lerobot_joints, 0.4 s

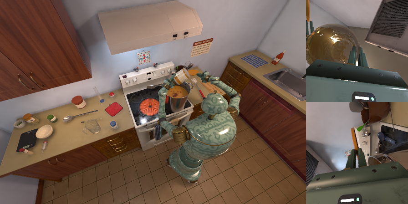R joints 64 60 -36 121 62 -72 -28, 579 -277 360, 95 19 -26, -26 -5 -97, 8. L joints 53 6 -17 96 -89 39 57, 565 22 461, 34 -77 54, 20 62 76, 7. Torso joints 374. Base. Camera -231 542 1234, 58 -20 -79, -37 -93 -3
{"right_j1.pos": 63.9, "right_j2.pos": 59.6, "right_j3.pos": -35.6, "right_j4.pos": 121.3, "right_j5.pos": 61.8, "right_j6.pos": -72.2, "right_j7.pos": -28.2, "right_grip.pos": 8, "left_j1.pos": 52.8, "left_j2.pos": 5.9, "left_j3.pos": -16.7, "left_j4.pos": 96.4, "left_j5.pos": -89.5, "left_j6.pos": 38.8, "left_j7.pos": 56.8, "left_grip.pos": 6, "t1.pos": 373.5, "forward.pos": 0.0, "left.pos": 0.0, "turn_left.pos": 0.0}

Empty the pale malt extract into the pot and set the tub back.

{"right_j1.pos": 63.9, "right_j2.pos": 59.6, "right_j3.pos": -35.5, "right_j4.pos": 121.3, "right_j5.pos": 61.8, "right_j6.pos": -72.2, "right_j7.pos": -28.2, "right_grip.pos": 0, "left_j1.pos": 52.2, "left_j2.pos": 5.5, "left_j3.pos": -16.3, "left_j4.pos": 96.7, "left_j5.pos": -89.2, "left_j6.pos": 38.3, "left_j7.pos": 57.2, "left_grip.pos": 0, "t1.pos": 373.6, "forward.pos": 0.1, "left.pos": -0.2, "turn_left.pos": 0.0}
